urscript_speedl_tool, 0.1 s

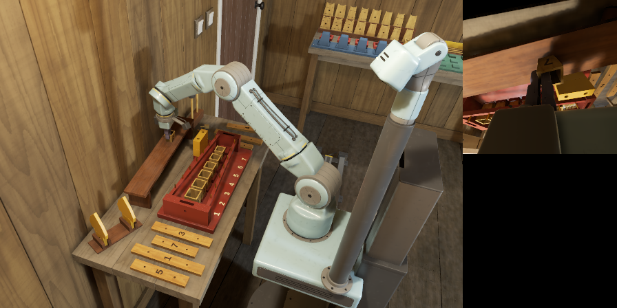R -207 855 1182, 3 99 10, 24 -10 96, 3. Base. Camera 979, 3 62 78, 100 -5 0

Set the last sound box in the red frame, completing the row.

speedl(in_tool([-0.011, 0.003, -0.018, 0.00, 0.00, 0.00]), a=5)
rq_move(255)
set_base([0.000, 0.000, 0.00])
